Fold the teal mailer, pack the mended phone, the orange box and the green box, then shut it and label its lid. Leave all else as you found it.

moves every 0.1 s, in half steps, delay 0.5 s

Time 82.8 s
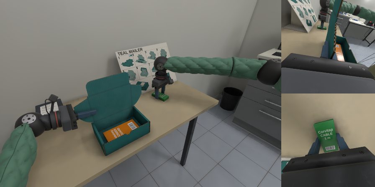C533 R529627435500600500430500429050e647565389 L451596365582517554555499416003e431616214

R496470401500558500500
R498472398498562500500e498486498
R499474396498562500500e493482497
R497474396498562500500
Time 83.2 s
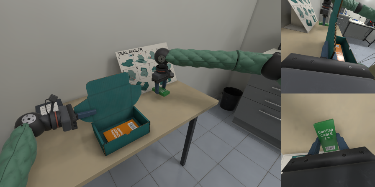C533 R529612428500600500419500441050e651556388 L451596364582517554555500416003e431616214

R488474400498562500500
R475478407498562500500
R454482415500562500500e437484492
R436486427500562500500e420484490
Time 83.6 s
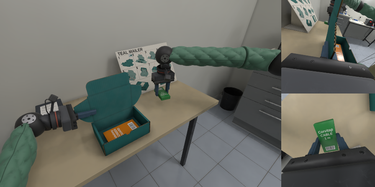C533 R528606407500600501402500480050e654552388 L451596365582517554555500416003e431616214

R420490437498562500500e403486485
R411496443498558500500
R408498447500552502500
R408502449502544502500
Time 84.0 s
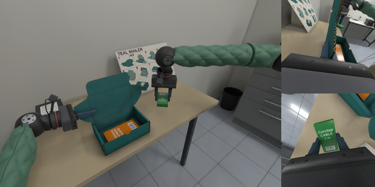C533 R525602389500600500402500520050e652549387 L451596364582517554555500416003e431616214

R411506453500532502500e394504470
R414508456500524502500
R410510457500520502500
R417510462500516500500
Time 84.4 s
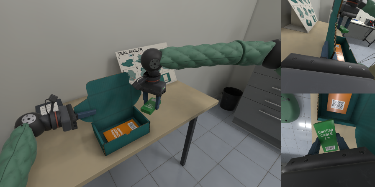C533 R506601373501600499423501564050e630544383 L451596365582517554555500416003e431616214

R450506475500510500500
R483500489
hold
hold
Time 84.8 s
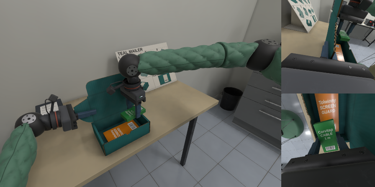C533 R489602365500600500439500579050e615543378 L451596365582517554555500416003e431616215

hold
hold
R505524503
R509550504e493534504
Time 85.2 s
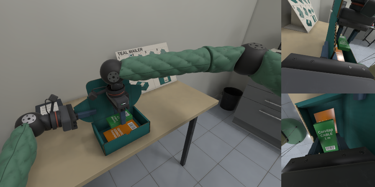C533 R477604359501600500445501584050e603545373 L451596365582517554555500416003e431616215

R509564504e493538504
R504558501
R504548499
R502532498500500502510
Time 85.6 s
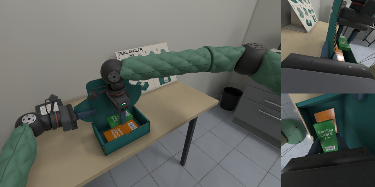C533 R477604359500600500445500584050e603545373 L451596365582517554555500416003e431616214

R502514500
hold
hold
hold
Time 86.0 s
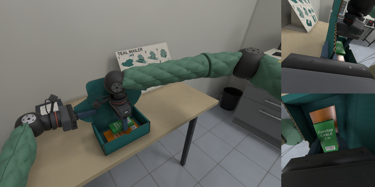C533 R478618360501600500445501584050e603552375 L451596365582517554555500416003e431616214

hold
R502446498
R501396496e487458486
R496366493e484444481
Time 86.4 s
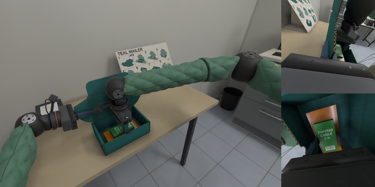C533 R478621360500600500445500584060e604553375 L451596365582517554555500416003e431616214

R492372489e477450476
R486372491e470450471
R482370491e463450467
R479370496e458454464
R476372505e453456459
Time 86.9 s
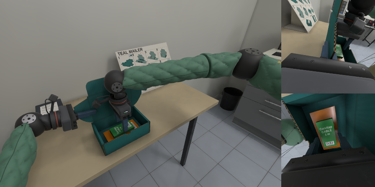C533 R478607360500600500445500584060e604544374 L451596365582517554555500416003e431616214

R471388518e446466456
R468410533
R464438552
R461466569
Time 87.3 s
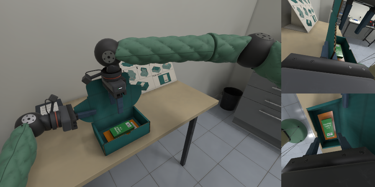C533 R474584358500600500445500584060e601534369 L451596364582517554555500416003e431616214

R459488580
R463504577e417528452
R476520554
R489530529
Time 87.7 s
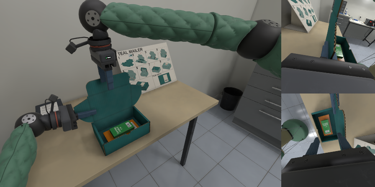C533 R467559363500600499445500584060e591524360 L451596365582517554555500416003e431616215

R509530496
R527522470
R532534459502500500500
R529542461e521522522
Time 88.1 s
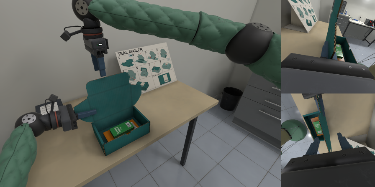C533 R458558379500600499445501584060e580527353 L451596365582517554555499416003e431616215

R520550469e511524516
R516560478
R507566493
R500566502
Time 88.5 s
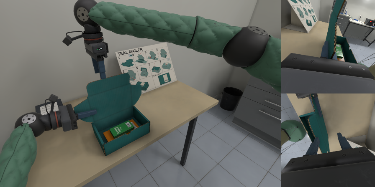C533 R459562378500600499445501584060e583529356 L451596364582517554555500416003e431616215

R495556513
R491544518
R495526513
hold
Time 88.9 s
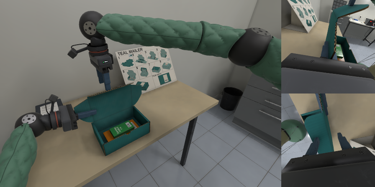C533 R464573372500600499445501584061e590533362 L451596365582517554555500416003e431616215

hold
hold
R504472489e483492485
R507444482500500502460
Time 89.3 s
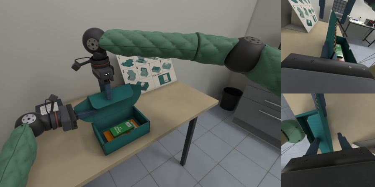C533 R462584374501600499445501584061e588539363 L450596365582517554555500417003e431616215

R514428497499500506500
R525436522494500511500
R542454545486500521500
R554474556478500533500e577536558
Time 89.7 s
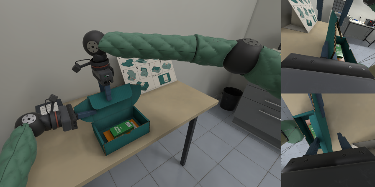C533 R462584374501600499445501584061e588537363 L451596365582517554555500417003e431616214

R562490563474500542500
R564496563470500545500
R560506555468500545500
R553512550469500547500
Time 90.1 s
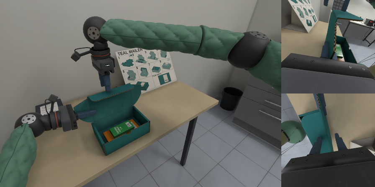C533 R464572375496600498445500584033e592533364 L451596364582517554555500416003e431616215

R548524545467500550500e586620540
R540534537467500550500e577630527
R532544528467500550500e563640518 Le505504513
R527550523467500550500e550652506
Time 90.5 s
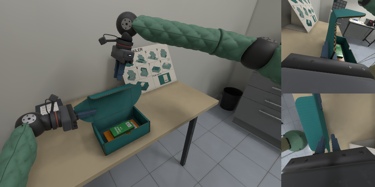C533 R477569389466592478445500584021e621547381 L451596365582517554555500416003e431616214

R522552516467500550500e538654494
R517556505467500550500e523654485
R513548491472500542500e514640477
R514540479478500533500e509620474
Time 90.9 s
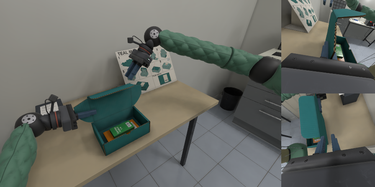C533 R486575398438567460445500584021e641572388 L451596364582517554555500416003e431617214

R520522465486500521500e512578481
R524506458494498509535
R518496466
R505498474
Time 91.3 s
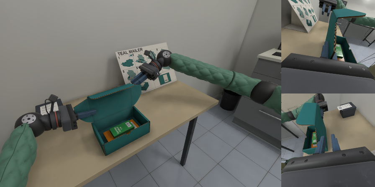C533 R490585401422536449445500584021e649595387 L451596364582517554555500416003e431616214

R496498482
R493498483
R480498473
R469498466
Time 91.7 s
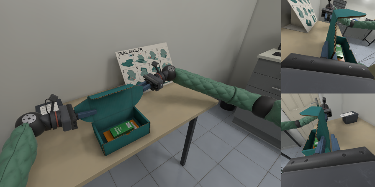C533 R494591394417518446445500584025e656611384 L451596364583517553554500416003e431616215

R458498462
R450498465500502500500
R447498470
R448496474500502500460e442496495
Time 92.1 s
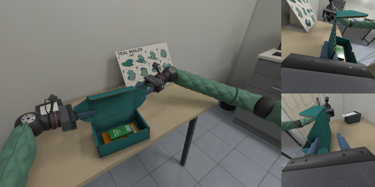C533 R493591391418517446445500584055e655611384 L450596364583517552553500415004e431616215

R466496484500500500460
R489496494500500500460
R502498502500502500467
hold
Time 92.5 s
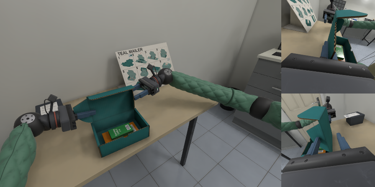C533 R486591385418517446445500583056e650612383 L450596364583517553553500416003e431616215

hold
hold
hold
L502496498500500502517
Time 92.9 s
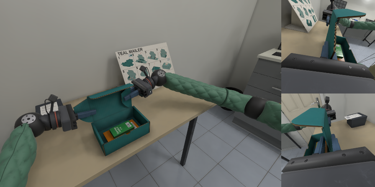C533 R478591382418517446445501583013e643610383 L450596365582517554555499417003e431616214

hold
hold
hold
L485494487
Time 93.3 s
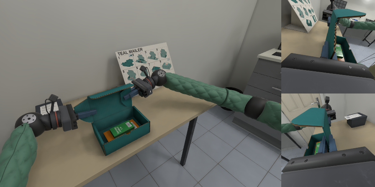C533 R478591382418517445445500583008e643610383 L451596365582517554555499416003e431616214

L452490467
L427486452
L422486448
L430484467
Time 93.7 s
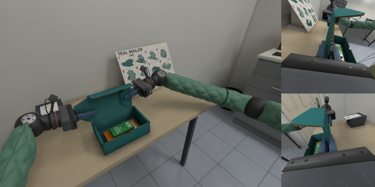C533 R478591382418517446445500584008e643610383 L450596364582518554555500416020e431616214

L444482497
L473482526
L502486542500500500500
L529488541
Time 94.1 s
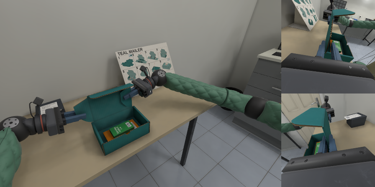C533 R478591382418517446445500584008e643610383 L437594356582518554555500416020e429614209

L546494523e507506525
L546494497500500500536e502506500
L538494474e498508482
L531496469
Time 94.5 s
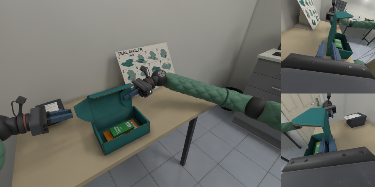C533 R478591382418517446445501584008e644610383 L430591359582517554555500416020e429612215

L523496481
L521496492
L520496500
L526496505
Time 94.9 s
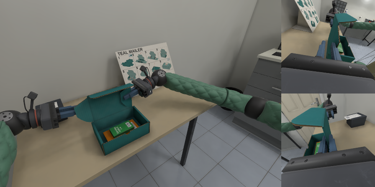C533 R478591382418517445444500583008e643611383 L438591360582517554555500416035e429612213

L537496511
L547496519
L550496527
L550496535
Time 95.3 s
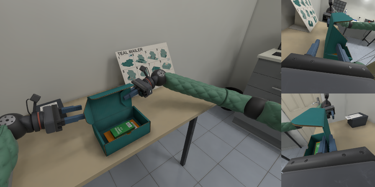C533 R478591382419517445444500583008e643611383 L441591358582517554555500416055e429613210

L547498539
L537498533e511504543
L520496516
hold
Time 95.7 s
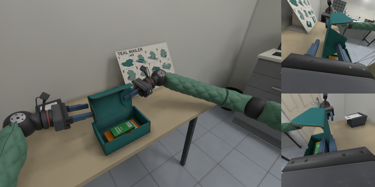C533 R479591382418517445444500583008e643611383 L450591362582517554555500416055e430615213

L502496500
L502496500500500500460
L504496499500500500460
L504496499500500500460
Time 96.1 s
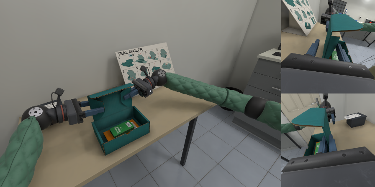C533 R478591382418517446445501584008e643610383 L457591368583517554554500416056e431615218

L502496500500500500460
L500496500500498500478
hold
hold
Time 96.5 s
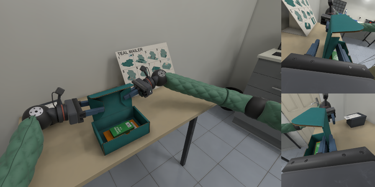C533 R478591382417517446445501584008e644610383 L457591368583517553554500416044e431615218

hold
hold
hold
L502496500500498502540
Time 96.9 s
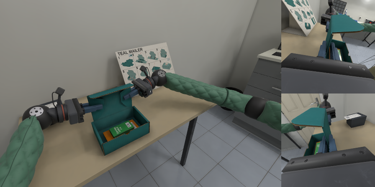C533 R478591382418517445445500583008e643610383 L457591368583517554554499416009e431615218

L502496500500498502540
L502496500500498500540
L502496500500498500540
L504498499500498502527
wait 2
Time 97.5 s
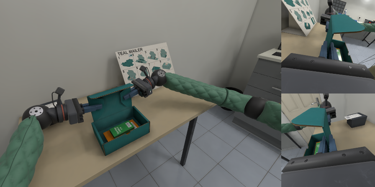C533 R478591382418517445445500583008e643610383 L457591368583517553554500416008e431615219

hold
hold
hold
L485496489
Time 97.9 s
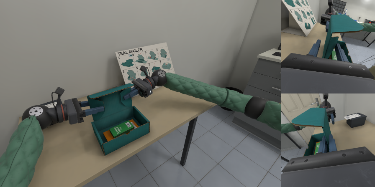C533 R478591382418517446445500584008e643610383 L457591368583518554554500416048e431615218

L455496470
L438496453503500504492
L442498446506500509500
L459500439511502522500e489486464
L482504432518504537500e486480450
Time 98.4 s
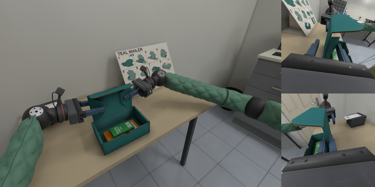C533 R478591382418517446445501584008e643610383 L456591368583518554554500416056e431615217

L498504429524506548500
L508506427527506554500
L510506427528506556500
L509508425528506558500
